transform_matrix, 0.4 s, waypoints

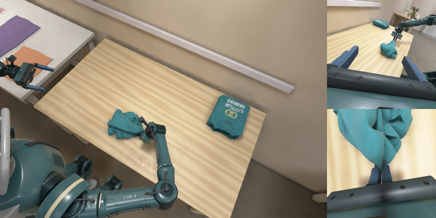R 464 -203 826, -2 49 -87, 100 3 0, 5. L 392 301 1077, 42 -87 -26, -90 -44 0, 110. Base. Camera 192 -465 1844, 41 21 -89, 51 -86 3
right matrix: -0.025 1.000 -0.017 0.464 0.868 0.030 0.495 -0.203 0.495 -0.003 -0.869 0.826; gripper: 0.005
left matrix: 0.113 -0.900 0.422 0.392 -0.229 -0.437 -0.870 0.301 0.967 0.002 -0.255 1.077; gripper: 0.110
base: 0.000 0.000 0.000

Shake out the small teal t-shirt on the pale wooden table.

right matrix: 0.025 1.000 0.012 0.463 0.826 -0.028 0.562 -0.182 0.563 -0.004 -0.827 0.895; gripper: 0.007
